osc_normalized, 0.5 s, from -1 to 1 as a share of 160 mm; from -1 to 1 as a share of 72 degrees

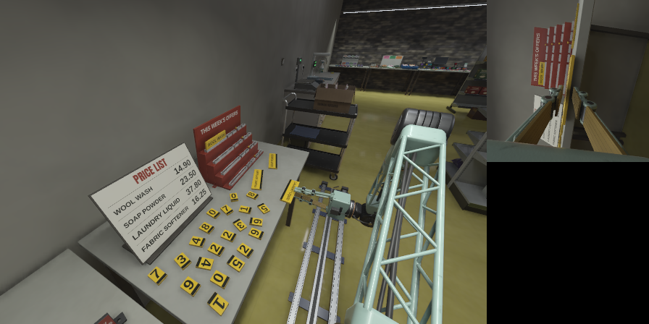R 663 -404 5, 77 64 0, 0 0 -100, 26. Base. Head -23 32. Camera 63 175 689, 78 -33 -53, -39 -92 0

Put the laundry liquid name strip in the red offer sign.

[0.036, 0.030, 0.001, 0.000, 0.000, -0.005, 0.70, 0.000, 0.000, 0.000, 0.000, 0.000]
